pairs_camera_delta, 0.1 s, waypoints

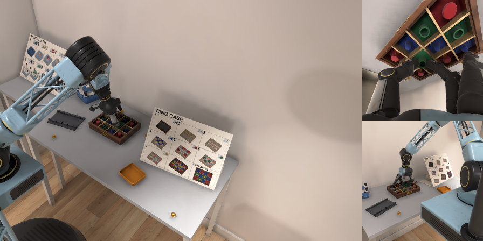R -369 1 1644, 16 66 73, -25 -69 68, 17, tips 0 -21 175, 30 105 172, 0 19 177, -30 95 176. Camera 1987, 11 -75 -65

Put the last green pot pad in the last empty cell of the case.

position x=+2 y=+7 z=+7 rotation rx=-1.3 ry=-3.9 rz=+4.3 grip=-14 thumb thumb_x=+0 thumb_y=+8 thumb_z=-2 index index_x=+0 index_y=+0 index_z=+0 middle middle_x=+0 middle_y=-12 middle_z=-5 ring ring_x=+0 ring_y=+0 ring_z=+0
